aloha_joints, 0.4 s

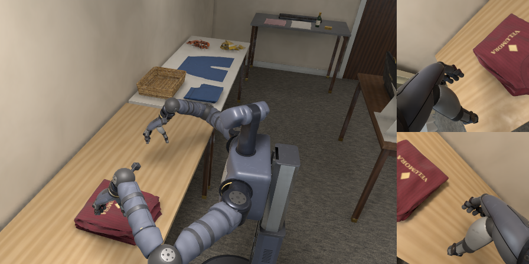R joints 74 54 -49 120 70 -104 53, 484 -236 302, -14 -1 -99, 99 2 -14, 86, tips 15 -4 125, 21 97 126, 4 97 126, -12 97 122, -27 96 106. L joints 98 60 -80 111 81 -81 40, 521 243 302, -13 3 -99, -97 21 13, 85, tips 15 3 125, 21 -97 125, 4 -97 125, -13 -97 122, -27 -94 107. Torso joints 700. Base. Camera 95 1032 1254, 12 -82 -56, -99 -17 4
[1.716, 1.044, -1.403, 1.934, 1.421, -1.421, 0.693, 0.89, 0.015, 0.003, 0.125, 0.021, -0.097, 0.125, 0.004, -0.097, 0.125, -0.013, -0.097, 0.122, -0.027, -0.094, 0.107, 1.295, 0.947, -0.850, 2.088, 1.219, -1.810, 0.919, 0.89, 0.015, -0.004, 0.125, 0.021, 0.097, 0.126, 0.004, 0.097, 0.126, -0.012, 0.097, 0.122, -0.027, 0.096, 0.106, 0.700, 0.000, 0.000, 0.000]

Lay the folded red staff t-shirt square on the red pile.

done
